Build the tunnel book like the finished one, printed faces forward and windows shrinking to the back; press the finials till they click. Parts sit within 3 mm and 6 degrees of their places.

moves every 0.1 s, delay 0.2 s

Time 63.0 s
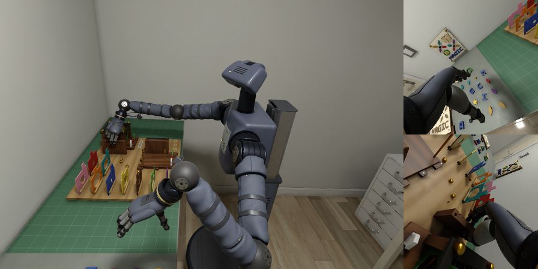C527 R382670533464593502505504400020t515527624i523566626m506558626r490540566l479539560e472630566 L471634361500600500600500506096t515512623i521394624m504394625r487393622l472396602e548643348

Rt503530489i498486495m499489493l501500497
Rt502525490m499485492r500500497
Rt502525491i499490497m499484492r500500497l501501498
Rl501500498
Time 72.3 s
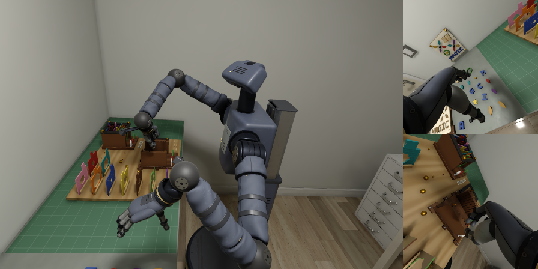C527 R448651496532594510463502593008t516536622i523560624m506559624r490540565l479539559e472571534 L471634361500600500600500506096t515512623i521394624m504394625r487393622l472396602e548643348

R506503465500470501500t499488504i501506502m500506503r500500502l500500502e498508484
R507502466501470501500r500500502l500500502e492519491
R507502466501470501500r500500502e490525493
R506503466500470501500r500500501l500500501e490528494
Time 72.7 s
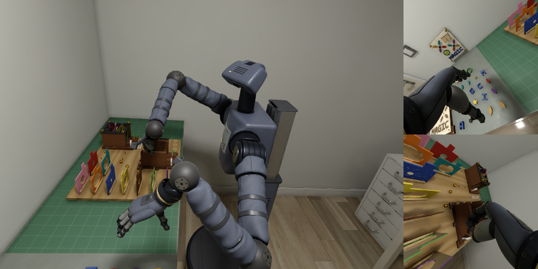C527 R450652481522594525426499567000t516546620i523556624m506554622r490540563l479539557e472572524 L471634360500600500600500505096t515512623i521394624m504394625r487393622l472396602e548643348

R507503466500470501500e491528494
R507502467500471501500r500500501e492528495
R506502471500474501500e493528496
R505504477499479501500e494526498
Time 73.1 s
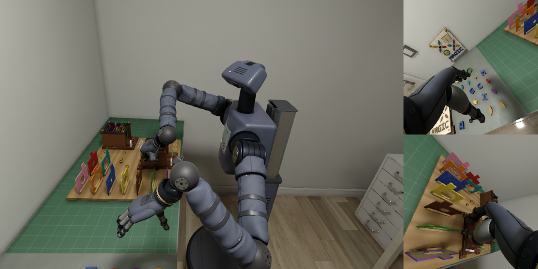C527 R453653466507594534404497527015t515532624i524562625m506562625r490540565l479539559e468584520 L471634361500600500600500505096t515512623i521394624m504394625r487393622l472396602e548643348

R503508486499486501500e495524500
R501512493500493501500
R500509498
hold
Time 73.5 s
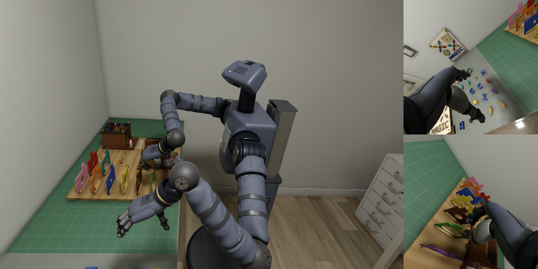C527 R454655456495594534400496495015t515532625i524562625m506562625r490540566l479539559e465595519 L471634361500600500600500506096t515512623i521394624m504394625r487393622l472396602e548643348

hold
R501500500
hold
R500500500
hold
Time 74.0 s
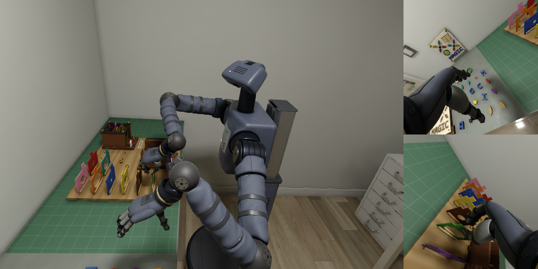C527 R455657455494594534400496493015t515532625i524562625m506562625r490540566l479539559e465597518 L471634361500600500600500505096t515512623i521394624m504394625r487393622l472396602e548643348

hold
R499507501t500503500i500499500m500499500e498511503
R499514501t500509498i499496499m500496499r500500499l500500499e497522503
R499516501t500504499i500499500m500499500r499500500l501500500e497523504
R500513500t500508498i500496499m500496499r500500498l500500499e498518503
R501508500t500501501i501497501m500496501r500500501l500500501
